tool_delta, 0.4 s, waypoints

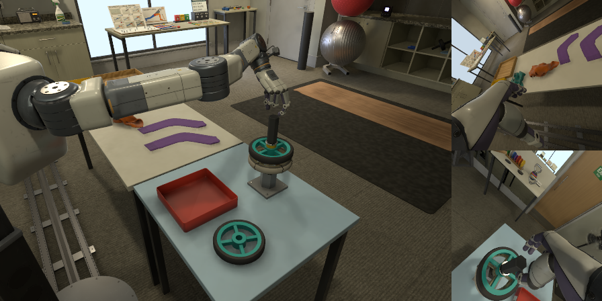R 172 420 934, 0 100 0, 66 0 -75, 47, tips 15 16 124, 24 78 125, 6 78 125, -10 40 66, -21 39 60. L -868 368 1179, 0 100 0, -40 0 -92, 96, tips 15 12 123, 21 -106 124, 4 -106 125, -13 -107 122, -28 -104 102. Base. Camera 765, 0 54 84, 100 0 0

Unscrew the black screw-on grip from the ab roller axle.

R499504526500500510499t500500500i500500500m500500500r500500500l500500501 L500500500 B500500500
